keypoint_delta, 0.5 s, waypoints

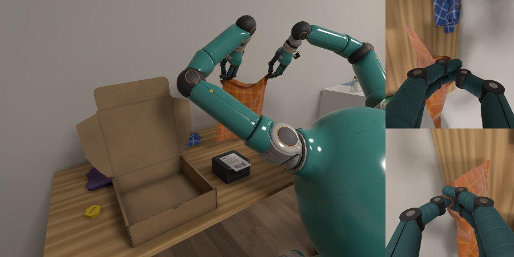R 364 212 1088, -30 80 52, 23 59 -78, 0, tips 0 -4 145, 12 -2 146, -12 4 147. L 123 181 969, -28 82 51, -36 -57 74, 0, tips 0 4 142, 12 8 141, -12 -1 145. Base. Camera 1362, -3 39 92, 100 9 0

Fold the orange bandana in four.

R500492503506510489512509490t500526482i500481488m500477486 L500522495505508492506506491t500482489i500508494m500519489
